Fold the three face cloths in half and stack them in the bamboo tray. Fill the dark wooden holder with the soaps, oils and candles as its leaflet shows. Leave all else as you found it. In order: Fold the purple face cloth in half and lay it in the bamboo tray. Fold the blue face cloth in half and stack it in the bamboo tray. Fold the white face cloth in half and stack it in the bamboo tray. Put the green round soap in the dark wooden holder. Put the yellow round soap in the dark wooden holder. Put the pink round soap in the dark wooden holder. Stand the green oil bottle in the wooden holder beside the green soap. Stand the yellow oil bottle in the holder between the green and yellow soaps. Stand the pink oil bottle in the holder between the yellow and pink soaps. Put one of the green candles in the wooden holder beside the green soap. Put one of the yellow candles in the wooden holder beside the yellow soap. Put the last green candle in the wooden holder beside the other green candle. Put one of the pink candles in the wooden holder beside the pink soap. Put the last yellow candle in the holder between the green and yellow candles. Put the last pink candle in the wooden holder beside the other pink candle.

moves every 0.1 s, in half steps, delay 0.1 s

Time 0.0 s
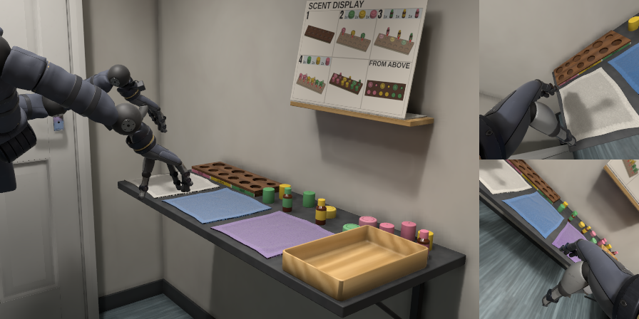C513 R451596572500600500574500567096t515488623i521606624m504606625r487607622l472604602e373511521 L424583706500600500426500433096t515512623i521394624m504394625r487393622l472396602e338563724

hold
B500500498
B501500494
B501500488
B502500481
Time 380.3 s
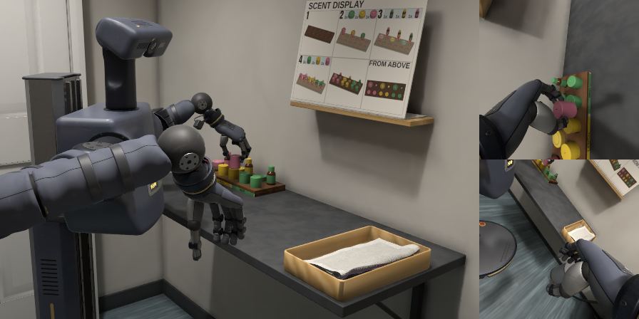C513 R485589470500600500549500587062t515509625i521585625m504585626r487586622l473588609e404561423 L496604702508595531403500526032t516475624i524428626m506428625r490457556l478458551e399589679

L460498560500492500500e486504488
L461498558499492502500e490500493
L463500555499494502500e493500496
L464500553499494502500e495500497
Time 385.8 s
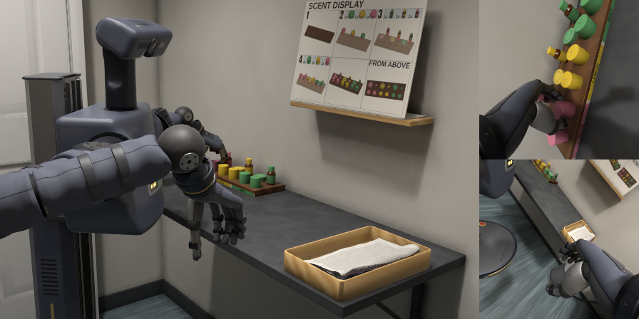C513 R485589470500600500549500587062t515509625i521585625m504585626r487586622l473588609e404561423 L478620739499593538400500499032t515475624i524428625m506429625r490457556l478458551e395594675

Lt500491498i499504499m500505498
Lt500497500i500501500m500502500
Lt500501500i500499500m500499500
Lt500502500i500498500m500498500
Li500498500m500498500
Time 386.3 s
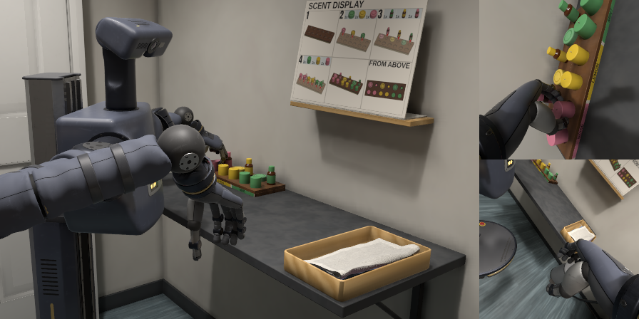C513 R485589470500600500549500587062t515509625i521585625m504585626r487586622l473588609e404561423 L478620739499593538400500499034t515477624i524427625m506428625r490457556l478458551e395594675

Lt500501500
Lt500502500i500498500m500498500
Lt500503500i500499500r500501501l500501501
Lt500503500r500501502
Lt500503500m500499500r500502506l501502505
Lt500503500i500498500m500498500r500501504l501501504
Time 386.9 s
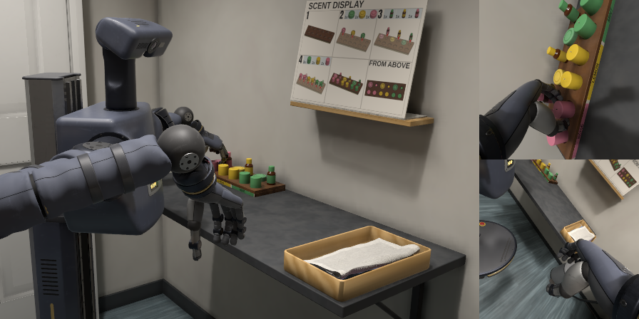C513 R485589470500600500549500587062t515509625i521585625m504585626r487586622l473588609e404561423 L478620739499593538400500499041t515480624i524425625m506425625r490458557l478459552e395594675

Lt500503500r500501507
Lr500501505l501501503
hold
L500498500m500499500l500501503
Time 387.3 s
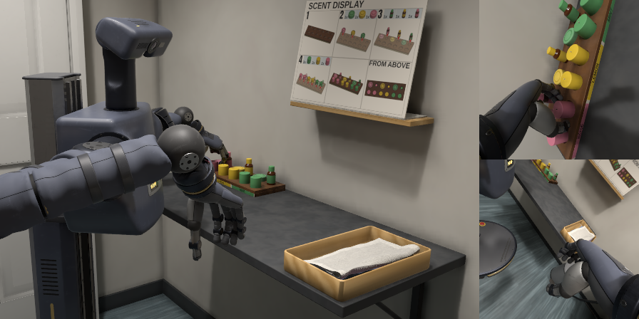C513 R485589470500600500549500587062t515509625i521585625m504585626r487586622l473588609e404561423 L478620739499593538400500499046t515483624i524423625m506423625r490460565l479461557e395594675

L500494500r500500501
L500488500t500501500i500499500e503502502
L498484499
L499480497
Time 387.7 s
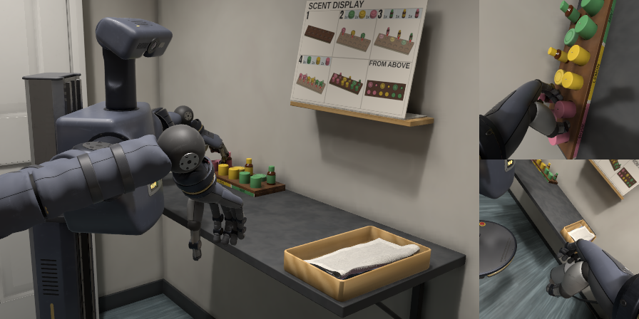C513 R485589470500600500549500587062t515509625i521585625m504585626r487586622l473588609e404561423 L478618739500593538400500499047t515484624i524422625m506422625r490460566l478461559e395594675

L498478499
L498478499t500501500i500499500m500499500
L497478498
L495478497t500502500i500498500m500498500
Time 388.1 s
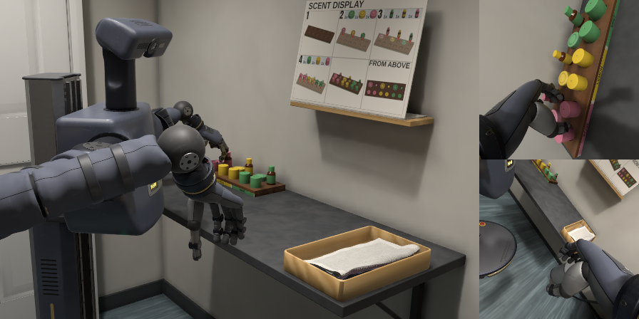C513 R485589470500600500549500587062t515509625i521585625m504585626r487586622l473588609e404561423 L477613738499593538400500499048t515485624i524422625m506422625r490460566l478461559e395591676

L493478496
L492478494
L492482494
L495486497
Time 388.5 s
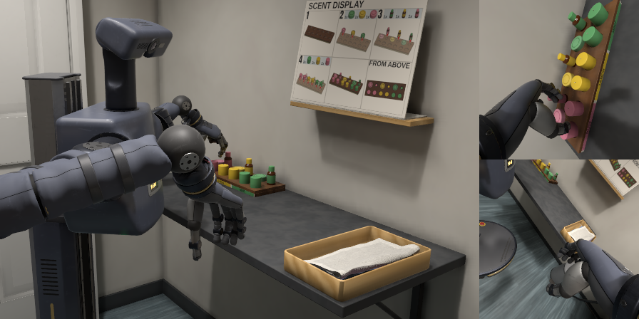C513 R485589470500600500549500587062t515509625i521585625m504585626r487586622l473588609e404561423 L476609737499593538400500499051t515486624i524420625m506420625r490460566l478461559e394590676

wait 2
L500500500
hold
L498498499t500501500i500499500m500499500
L492492494502496501500
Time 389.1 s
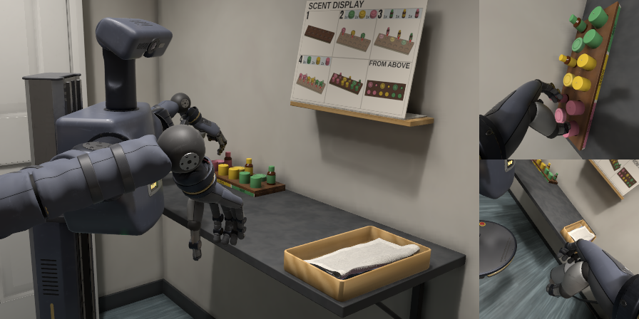C513 R485589470500600500549500587062t515509625i521585625m504585626r487586622l473588609e404561423 L476607737499593538400500499051t515486624i524420625m506420625r490460566l478461559e394589676

L483484489502494501500t500502500i500498500m500498500e491502492
L477478484500494500500
L475474480500492500500
L470468477500490500500
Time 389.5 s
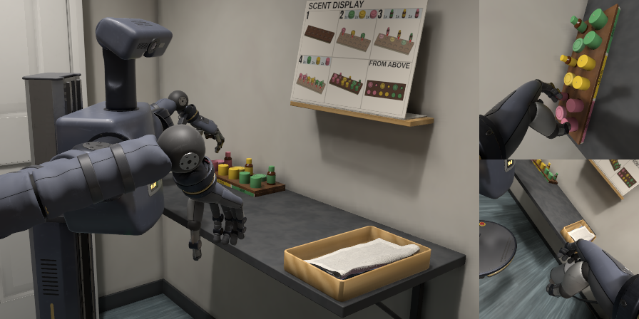C513 R485589470500600500549500587062t515509625i521585625m504585626r487586622l473588609e404561423 L472604734498592538400500495055t515488624i524418625m506418625r490460566l478461559e391589673

L468464476500490500500t500501500i500499500m500499500
L465464474500490500500
L465462474500488500500t500502500i500498500m500498500e487506484
L463462473500488500500e502528489
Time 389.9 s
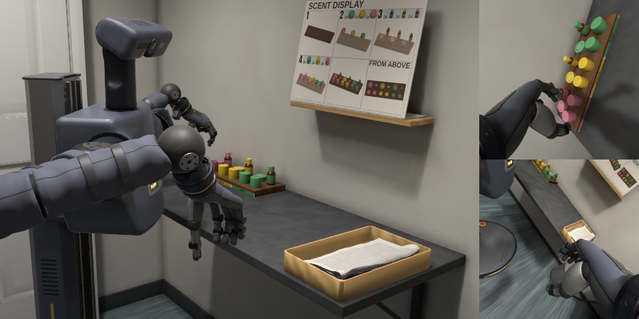C513 R485589470500600500549500587062t515509625i521585625m504585626r487586622l473588609e404561423 L465597730495592538401500488056t515488624i524418625m507418625r490460566l478461559e387588670

L465462474500490500500t500502500e512534496
L466466475499490502500e513530499
L468466476499490502500i500499500m500499500e509516501
L471470478500490500500e504506501
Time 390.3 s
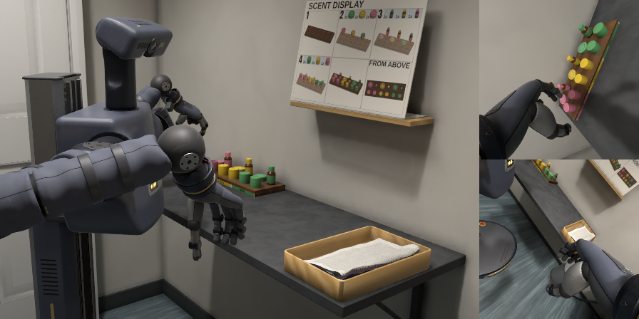C513 R485589470500600500549500587062t515509625i521585625m504585626r487586622l473588609e404561423 L456588723492592538402500479059t515490624i524416625m507416625r490460566l478461559e388595668

L475474483500492500500t500501500i500498500m500498500e500502500
L480480487500494500500
L487486491500496500500e502498501
L493492496499498502500
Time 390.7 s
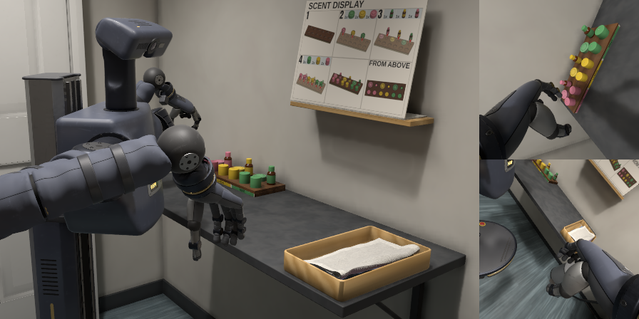C513 R485589470500600500549500587062t515509625i521585625m504585626r487586622l473588609e404561423 L451583720490592538404501473062t515491624i524414625m507414625r490460566l478461559e388595668

hold
hold
hold
hold
